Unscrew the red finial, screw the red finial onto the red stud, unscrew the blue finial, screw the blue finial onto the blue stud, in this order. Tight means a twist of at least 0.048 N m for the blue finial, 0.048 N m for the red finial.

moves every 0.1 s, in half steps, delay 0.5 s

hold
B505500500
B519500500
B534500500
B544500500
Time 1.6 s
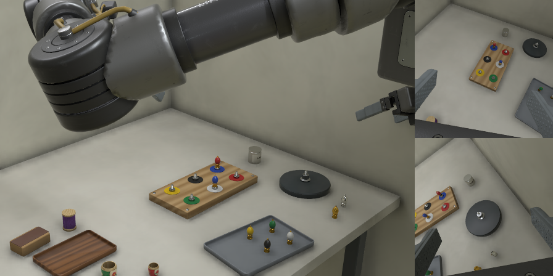C524 R597641593445559559582524552110e685608510 L471608543528561574590511457110e470564433

B543500500
B534500500
B518500500
hold
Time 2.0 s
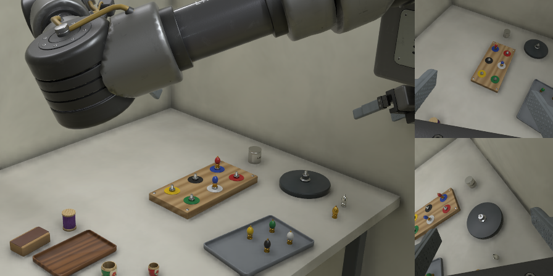C524 R592640597445558560582524552110e680608515 L467607547527561575590512457110e464564437

hold
hold
hold
hold
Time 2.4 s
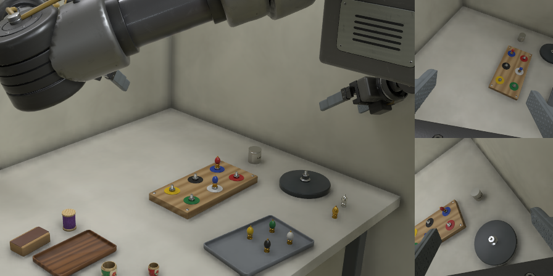C524 R579642609446560559582523552110e669608524 L453610559528561574590510457110e454564447

hold
hold
hold
hold
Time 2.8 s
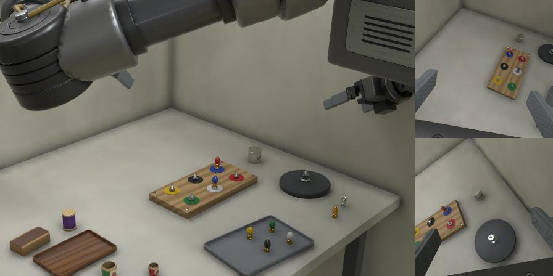C524 R582640606445559560582524552110e669608524 L456608556528561574590512457110e454564446

R499502501499502501500
R494502502497502503500
R493502501494504505500
R493504501491508508500
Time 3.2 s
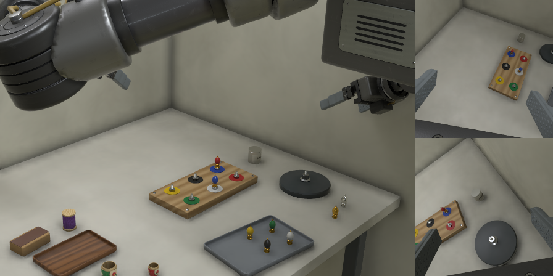C524 R581641607445559560582524552110e669608524 L455608557528561574590511457110e454564447

R493506501487512509500
R490506501482514513500
R486506502479516516500
R483508502478518517500
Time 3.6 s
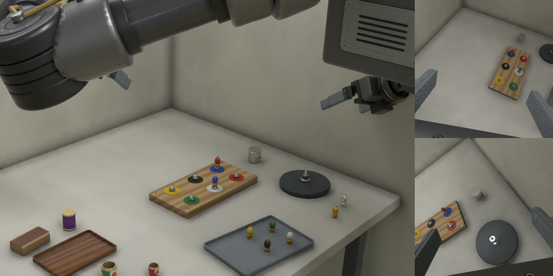C524 R580641607445559559582525551110e669608524 L454609558528561574590511457110e454564447

R480510502476522518500
R480510502473524521500
R477510501470528524500e483514520
R476510503469530525500e484514525
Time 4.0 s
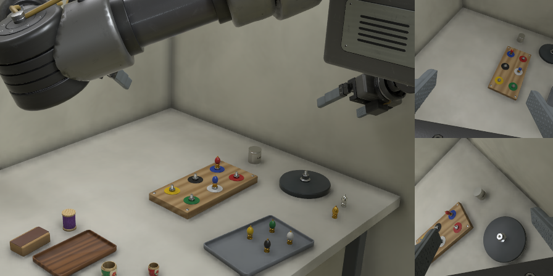C524 R578642607445561558584537541110e667610525 L455608557528561574590511457110e454564447

R473510503464532526500e479516521
R471510504463534528500
R469510504460536527500
R467510502459538529500e473516527
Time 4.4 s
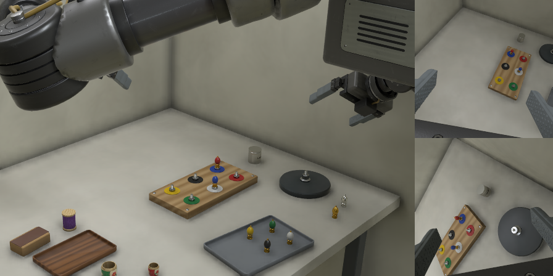C524 R574644608446563555581556516110e663613528 L455608557528561574590511457110e454564447

R466508501457542530500e474516531
R466508501454544530500e473516530
R464508502453546531500e466516528
R463506503451548530500e464516529
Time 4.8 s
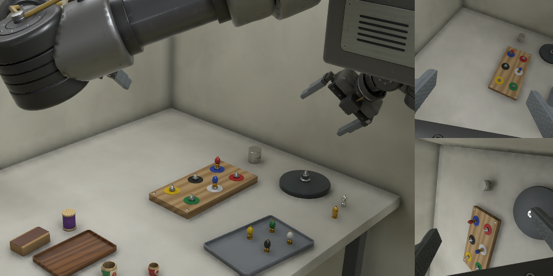C524 R569646609446566552571569486110e659615531 L455609557528561574590511457110e454564447

R459506502451550530500e464514532
R459504502451552530500e463514533
R460504500450554528500e463512533
R462500502449556527500e460512533
